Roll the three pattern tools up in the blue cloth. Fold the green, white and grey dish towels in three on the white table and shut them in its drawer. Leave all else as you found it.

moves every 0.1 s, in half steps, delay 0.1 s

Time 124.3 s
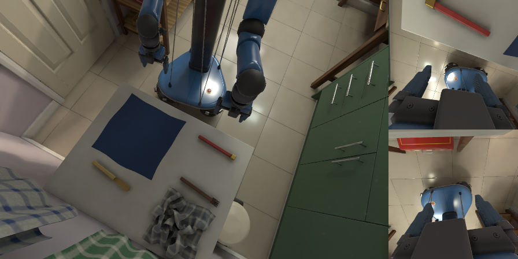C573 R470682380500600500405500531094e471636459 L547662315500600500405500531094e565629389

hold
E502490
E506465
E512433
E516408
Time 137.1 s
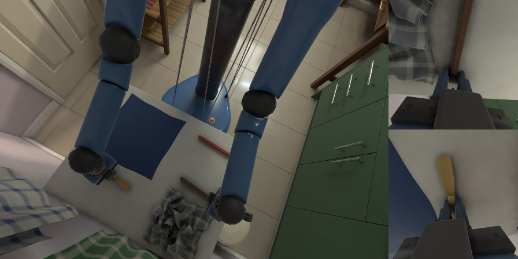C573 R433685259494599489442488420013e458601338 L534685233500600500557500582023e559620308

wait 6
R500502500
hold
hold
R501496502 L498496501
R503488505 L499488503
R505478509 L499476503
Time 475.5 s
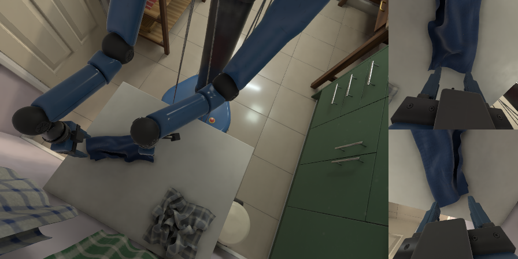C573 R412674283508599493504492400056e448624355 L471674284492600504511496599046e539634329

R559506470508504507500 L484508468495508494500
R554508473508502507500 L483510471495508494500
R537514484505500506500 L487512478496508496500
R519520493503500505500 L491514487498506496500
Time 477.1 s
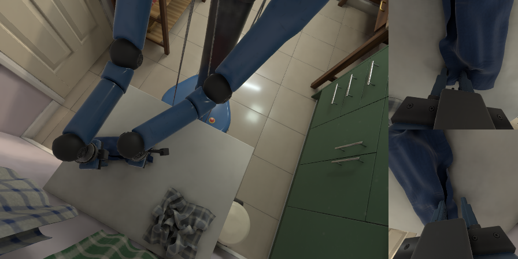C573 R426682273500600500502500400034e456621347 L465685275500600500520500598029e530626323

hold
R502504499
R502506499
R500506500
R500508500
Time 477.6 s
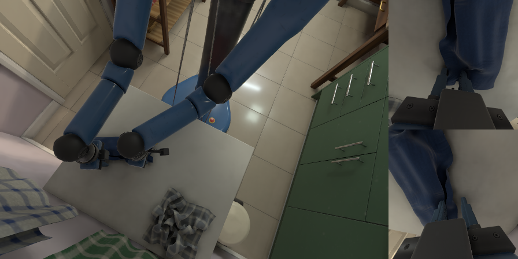C573 R427683273500600500502500400034e456621347 L465685275500600500520500598029e530626323

R500508500
R500506500
R500504500
hold
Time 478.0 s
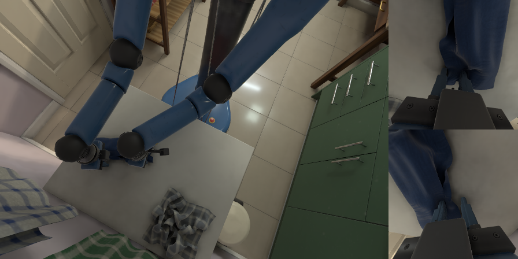C573 R427685273500600500502500400034e456621347 L465685275500600500520500598029e530626323

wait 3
R501502502 L500502500
R501504502500502500492 L500502500500500500494
L501502502
R500504504500500500486 L502502504500500500490
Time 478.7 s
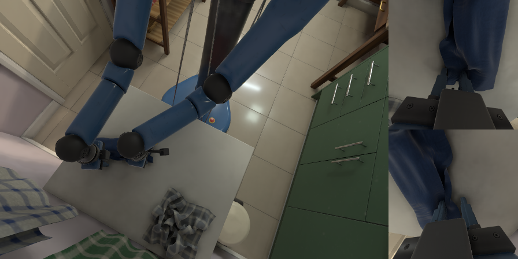C573 R427685273500600500502500400033e456621347 L465685275500600500520500598029e530626323

L502504504
R500504504500500500492 L501504502500502500490
L501502502500500500491
R500506504500500500496 L499504503500500500491
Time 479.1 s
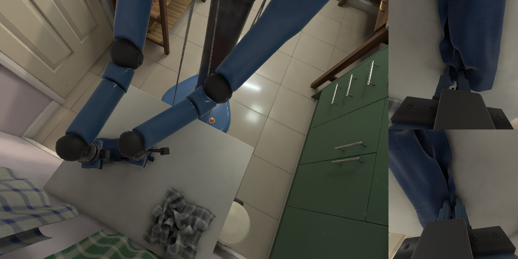C573 R427685274500600500502500400012e456621348 L465685276499600500521501598019e530627324

R500506504 L500504504500500500497
R498506505 L502506504500500500494
R499506507 L502506504502500499495
R501506506500500500495
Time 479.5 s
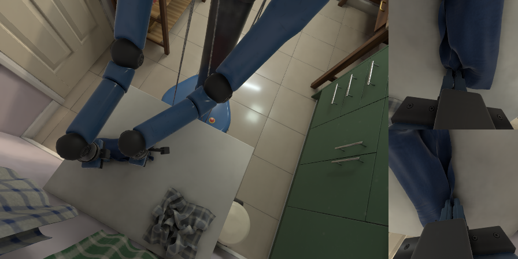C573 R427685274500600500502500400007e456622348 L465685276499600499520501598008e530627324

R500508504
hold
hold
R498506501
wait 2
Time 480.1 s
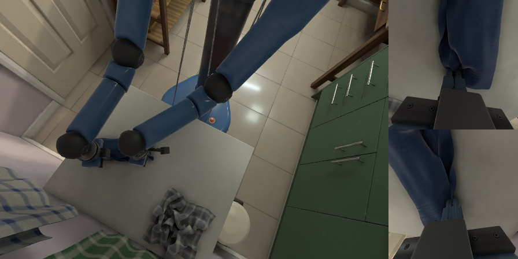C573 R427685275500600500502500400002e456623349 L465685276499600500520500598007e530627324

hold
R499494507499502503500 L501496506500498500500
R499480512 L501482511497494499500
R501462515496504502500 L501468515496490500500
R501450524496506502500 L499454521496488502500
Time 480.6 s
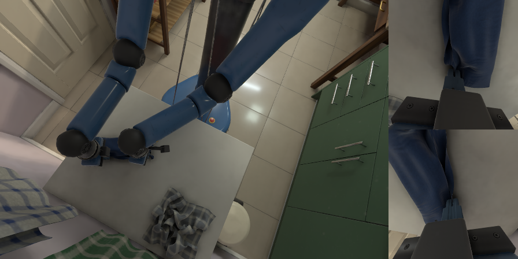C573 R427684276499600499501499400002e457624351 L466684277499600499519501598002e531628325

R501450533495504503500 L502454530495492503500
R500454540495500503500 L501458538495496503500
R500460545495500503500 L499462543495498503500
R499466547495500503500 L500466545495500503500
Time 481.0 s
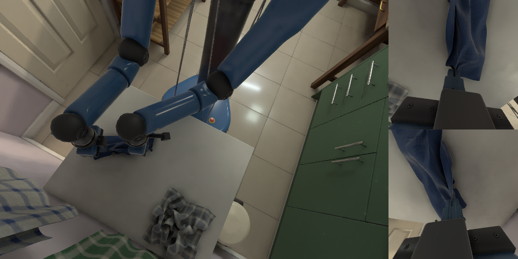C573 R427673281497600495499495400002e459630358 L466675283498600495513505599002e533631330

R499474552495500503500 L499474547493500504500
R500482554493500504500 L499480552493500504500
R500490558493500504500 L500488554495500503500
R500496558495500503500 L499496552495500503500
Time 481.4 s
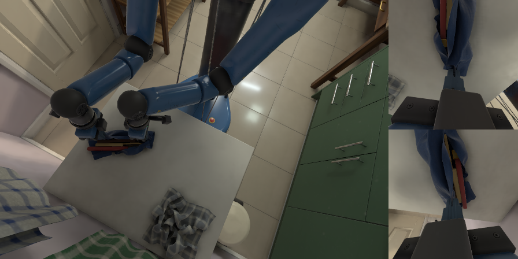C573 R427666292495599490499490400002e462636368 L465668293495599490512510599002e535635336

R500504558495500503500 L500504554495500503500
R499510556495500503500 L500508554495500503500
R501518555 L501516551
R500526554 L500522549
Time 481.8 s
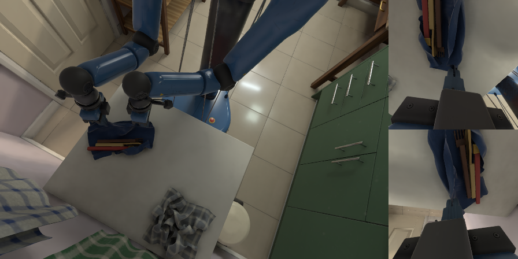C573 R427666307492599485499485401002e466642380 L465668306493599485511516598002e539638343

R499530552 L499526547
R500530549 L500528545
R499526538 L500522536
R498518528 L502516526
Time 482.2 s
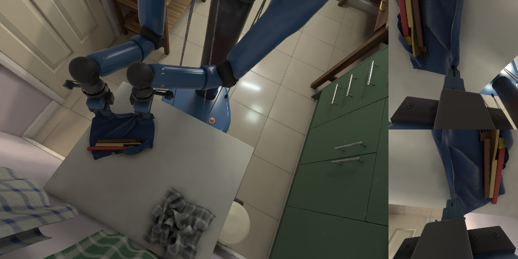C573 R427673319492598485499485401002e470645391 L465673317493599485511516598002e543640348

R500510513 L502508513
hold
R500500500
hold
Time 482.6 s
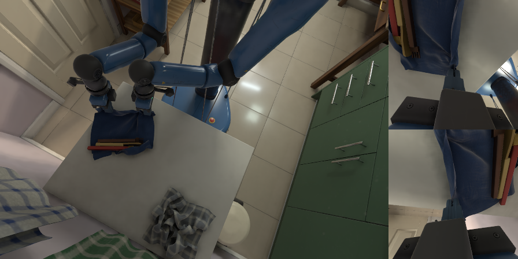C573 R427675322492598485499485401002e472646394 L466675321493599485511516598002e544641349

hold
R510502506500504500500 L507502501500504500500
R519506511500510500500 L517506503499508498500
R529510517501514497500 L526510503501510497500
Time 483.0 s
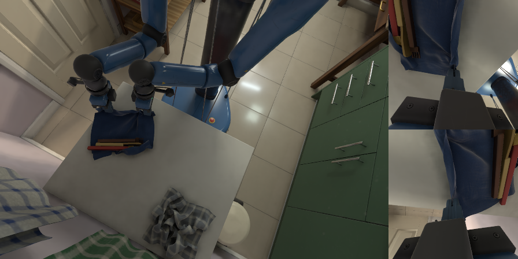C573 R427676323492599485498485401002e472646395 L466676320493599485513516598002e544641349

R537512520502516495500 L532512502501514497500
R540512522500518496500 L534514501501516497500
R539514523500520496500 L537514502503516496500
R537512524502520495500 L534512501503514496500
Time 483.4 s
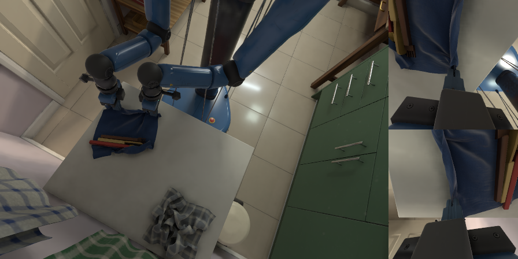C573 R435678327492599487486486402002e476647401 L473678321493599486523515596002e550643350

R539512523502518495500 L531512500503514496500
R539512525501518497500 L531512500504514496500
R539510525501520497500 L531510500504514496500
R539510523502520495500 L531510500504516496500
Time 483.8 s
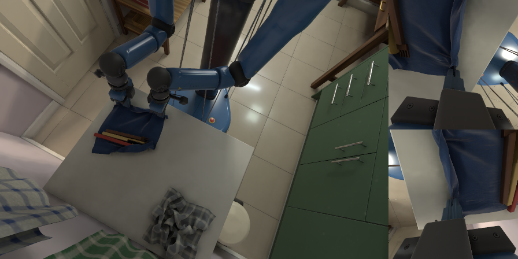C573 R443681332494599488471487405002e480647408 L480681321495599490534512593002e556644351

R537510524502520495500 L529510499504514496500
R530508520501516497500 L523508497503510496500
R521504514501512497500 L515504499502508499500
R510502506 L507502501
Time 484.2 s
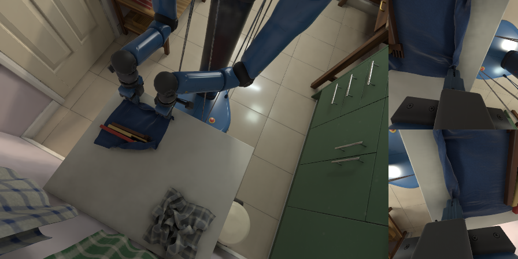C573 R450683337495599490458489410002e483646415 L486683321496600493543508590002e560645352

R503500501
R500500500
hold
R500500500501500502510 L502500499500500500504
R500500500501500502505
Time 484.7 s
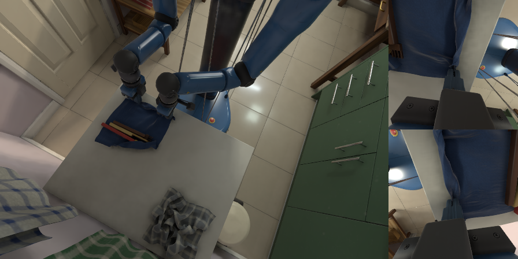C573 R452683338495599491455490411002e483646415 L487684321496600493545507589002e561646352

R500502500502500499508 L501502502501500497508
R501504502504500498500 L501502502503500496500
R501504502504500498500 L501502502504500498509
R502502504504500498508 L504502503
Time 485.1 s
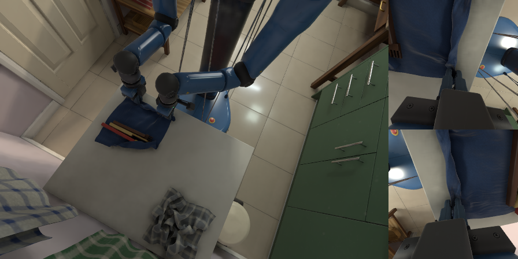C573 R453684338495600492455491411004e483646415 L487684321498600494545506589010e561645352

R503500510 L506502508
R507500519 L510500515
R511500526 L513500521
R512500528 L514500524
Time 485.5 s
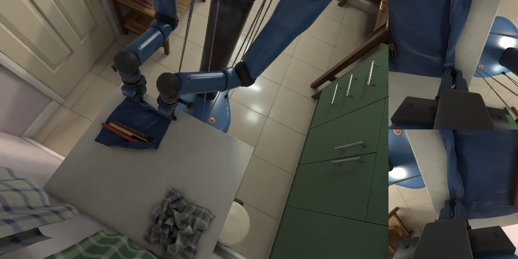C573 R453684340496600494455493411012e483646416 L489684322498600495545505589013e562646352

R509498527 L513498525
R506490526498500501500 L513490522
R502478521495500503500 L513478516496500502500
R495462512491500505500 L508462507493500504500
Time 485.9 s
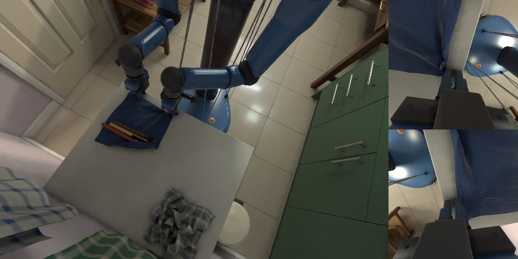C573 R455683346496600493455492411012e486645422 L492683328498600495545505589013e566646354

R484450499489500505503 L504450494491500505503
R466458481493500504500 L495456471494502505500
R448474464496500502497 L490470454498502505505
R436490449500500500500 L485486440503500505500
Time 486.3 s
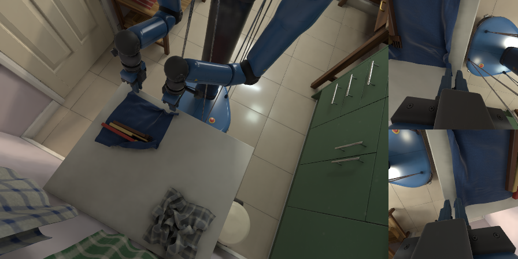C573 R452674346493599486455485412013e487645422 L492674326494599489545512588013e566646354

R432500440504500498493 L482496433505500506504
R431504439505500497500 L481498431506500508500
R432502440506500499500 L481496431505500506503
R433502442504500500500 L484496432505502506500
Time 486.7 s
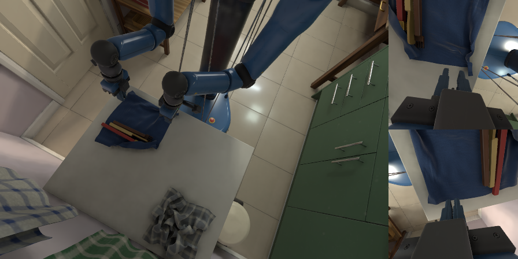C573 R437674334494599488455487412006e478647404 L489672312489599493545511589022e561645350

R432502440504500498494 L484498432505502506504
R432504440504500498500 L482498433505500506500
R433504442504500498500 L483498435505500506500
R447502453 L486498446504500507500
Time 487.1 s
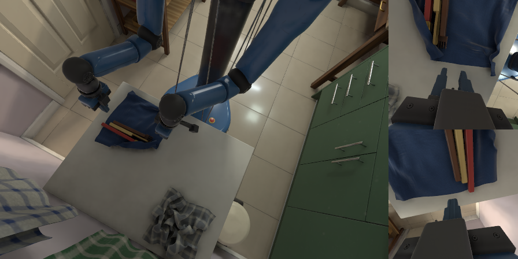C573 R421675321496600492455491411000e466644387 L485672297484599498545509589029e554643342

R463500467502500499500 L491498464
R481498485 L495496482501500502500
hold
L501498502
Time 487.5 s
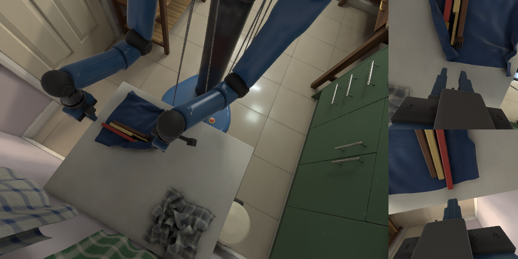C573 R412675313497600494455493411000e459640378 L482671288481598501545508589029e551641336

hold
L500500500
hold
L500500500500496500500
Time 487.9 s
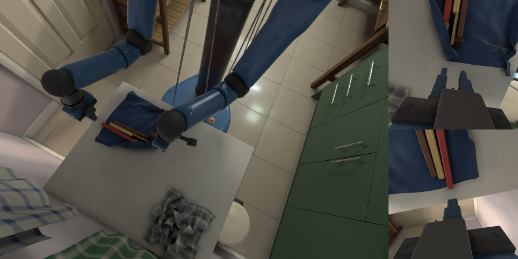C573 R413675313497600494455493411000e459640378 L482671288481598501545508589029e551641336

R500502500 L499502503500488500500
L499504507501480497497
R501502502 L497504508503470496500
R501504502502500499500 L497506508504464496500
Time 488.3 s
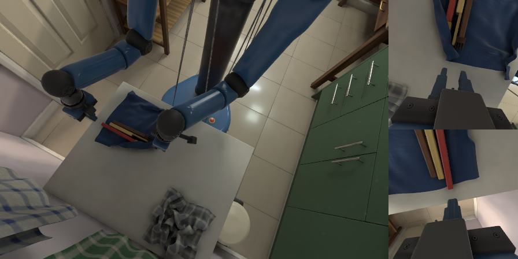C573 R412675313497600494455493411000e459640378 L482672288482598499537508592029e551641337

R501506502 L498506510504464496500
L498506510503464496500
R501504502502500499500 L499508507503464496494
R501504502 L499506507503464496491
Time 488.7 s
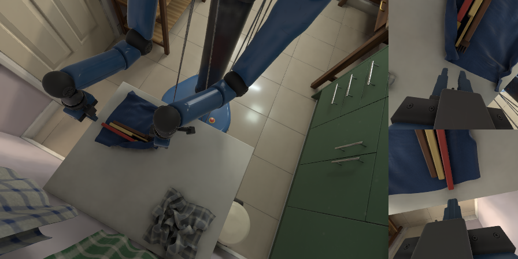C573 R413676313497600494455494411000e459640378 L482673290485599498514504599026e550641338

R500504500 L498506510504464496500
R500504500502500499500 L498506510504464496497
R501504502 L497506508503464496500
R501504502 L498506510503464496497
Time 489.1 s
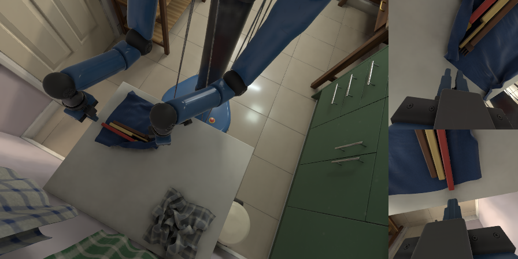C573 R413677313498600496455495411000e459640378 L481675292490599497482501598014e549641339

R501504502 L498506510503464496500
R501504502502500499500 L498506510503464496500
R499504503 L498506510504464496500
R500504500 L498506510504464496497
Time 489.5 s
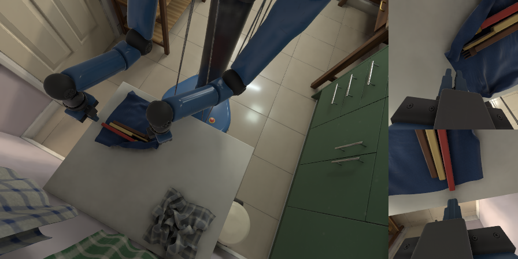C573 R413678314498600497455496411000e459640378 L481676294493600496456501590011e548641339

R500504500502500499500 L496506511503464496500
R501504502 L496506511503464496500
R501502502 L498506510503464496500
R500504500 L497508508504466498495
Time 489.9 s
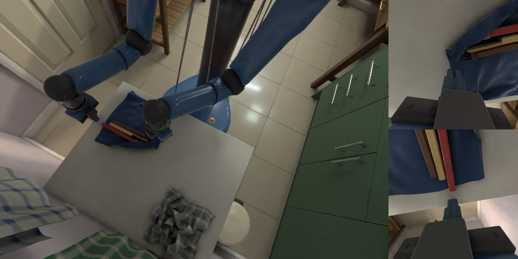C573 R413679314499600498455497411000e459640378 L480678296497600497435500576005e547640339

R500508500502500499500 L497512508504468498500
R503514501 L496518504504470498500
R504518500502500499500 L492524502502472499500
R502516499502500499500 L490522494500480500500
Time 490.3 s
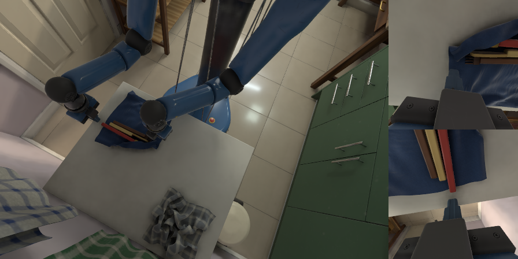C573 R413681314499600499455498411000e459640378 L479681298500600500416500554000e546640339

R502508499502500499500 L487514479500490500500
R502504499 L484506468500496500500
L482500464
R502500499 L482498464
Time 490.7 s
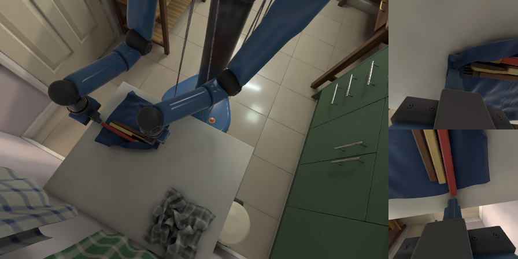C573 R413684314500600500455500411000e459640378 L476685294500600500411500545000e543638337

L483498466
L483498466
L483500466
R502500499 L483500466
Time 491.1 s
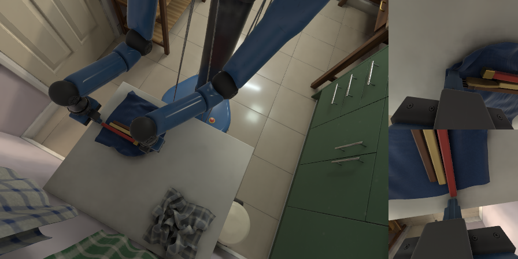C573 R414684314500600500455500411000e459640378 L473684287500600500411500545000e538634331

L483498466
L482498464
R503498501 L482500464
L483500466
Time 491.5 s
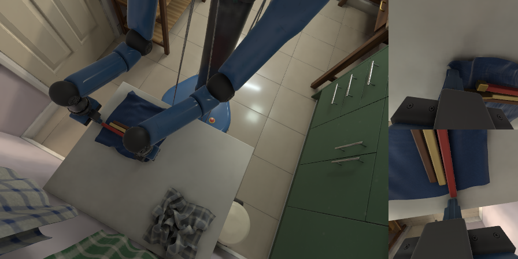C573 R414684313500600500455500411000e459640378 L469684278500600500411500545000e533629326

R502500499 L483498466
R505500497 L486492469
R509500495 L491482473
R516500492 L496470479
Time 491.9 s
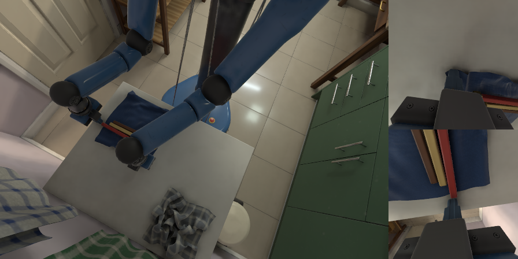C573 R415684313500600500455500411000e460640378 L465684271500600500411500545000e528624320

R521498489 L504462489
R524498490 L509466500500500500514
R521500492 L510478511
R520500490 L512486519500500500529
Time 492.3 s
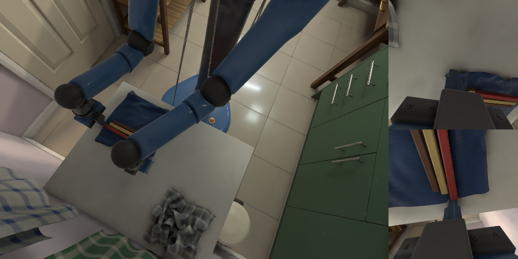C573 R419684311500600500455500411000e461640377 L465677268500600500411500545000e527622318

R520500490 L512488523
R518500491 L512492523500500500522
R514500493 L509494518
R507498496 L505496511
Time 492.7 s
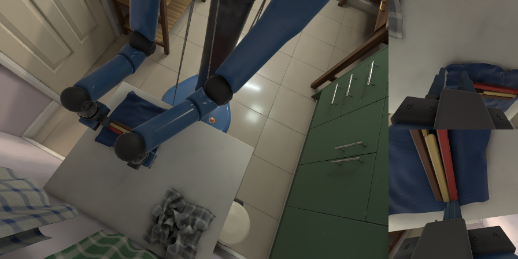C573 R423684309500600500455500411000e463640377 L468674273500600500411500545037e530626322

R503498501 L502498504
hold
R500500500
hold
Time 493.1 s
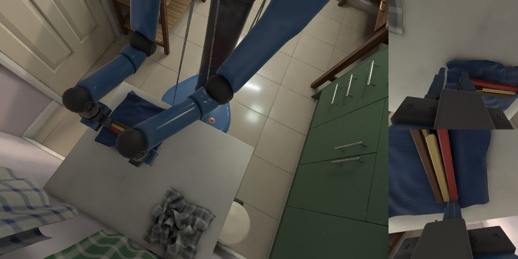C573 R424684309500600500455500411000e463640377 L468674274500600500411500545037e531627323

R500496500500504500500 L500500500
R497488499500512500500 L497500499
R493478499500520500500 L496502497500500500497
R490470498500528500500 L495504498
R489470496500534500510 L495504498
